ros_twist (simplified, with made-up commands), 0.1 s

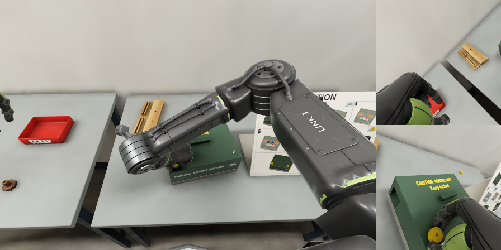R 387 -31 118, 1 0 -100, 59 -81 1, 25, tips 14 25 124, 23 66 125, 6 64 124, -9 41 57, -22 42 51. L 434 332 333, 0 0 -100, -94 34 0, 11, tips 15 -29 124, 15 -65 126, 6 -44 74, -10 -40 66, -21 -39 59. Base. Camera 99 -12 628, 64 -13 -76, -20 -98 0

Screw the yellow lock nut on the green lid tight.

right_twist: {linear: {x: 0.000, y: 0.010, z: 0.011}, angular: {x: -0.01, y: 0.02, z: 1.98}}
right_gripper: {position: 0.035}
right_thumb: {thumb_x: 0.000, thumb_y: 0.000, thumb_z: 0.000}
right_index: {index_x: 0.000, index_y: 0.000, index_z: 0.000}
right_middle: {middle_x: 0.000, middle_y: 0.000, middle_z: 0.000}
right_ring: {ring_x: 0.002, ring_y: -0.001, ring_z: 0.041}
right_little: {little_x: 0.004, little_y: -0.012, little_z: 0.044}
left_twist: {linear: {x: 0.000, y: 0.000, z: 0.000}, angular: {x: 0.00, y: 0.00, z: 0.00}}
left_gripper: {position: 0.010}
left_thumb: {thumb_x: 0.000, thumb_y: 0.000, thumb_z: 0.000}
left_index: {index_x: 0.000, index_y: 0.000, index_z: 0.000}
left_middle: {middle_x: 0.000, middle_y: 0.000, middle_z: 0.000}
left_ring: {ring_x: 0.000, ring_y: 0.000, ring_z: 0.000}
left_little: {little_x: 0.000, little_y: 0.000, little_z: 0.000}
cmd_vel: {linear: {x: 0.000, y: 0.000}, angular: {z: 0.00}}
